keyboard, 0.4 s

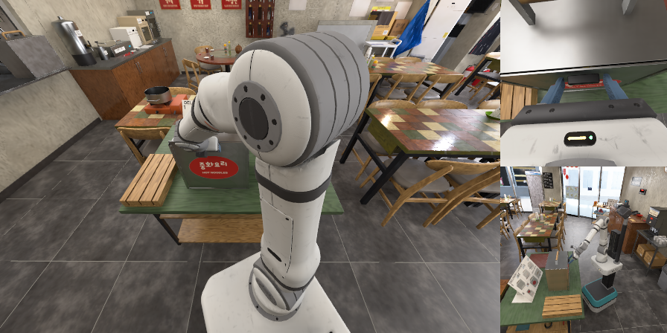R -170 432 532, 0 76 65, 100 0 0, 75. Base. Head -25 45. Camera 713, 0 71 71, 100 0 0

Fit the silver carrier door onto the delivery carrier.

> r48 s59
